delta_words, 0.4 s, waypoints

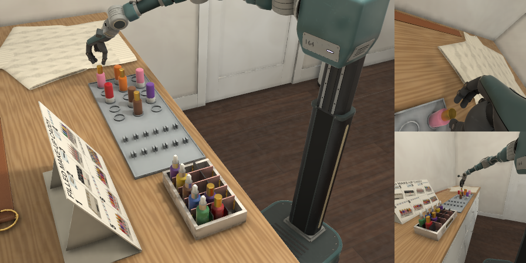R -389 785 1522, 1 100 0, -92 0 39, 27, tips 15 26 124, 24 68 125, 6 68 125, -10 40 66, -21 39 60. Base. Camera 913, 1 60 80, 100 -2 0

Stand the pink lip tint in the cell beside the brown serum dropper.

R right 1 down 21 near 1 tipaway 0 close 1t500501500i500500500m500499500r500500500l500500500 B500500500
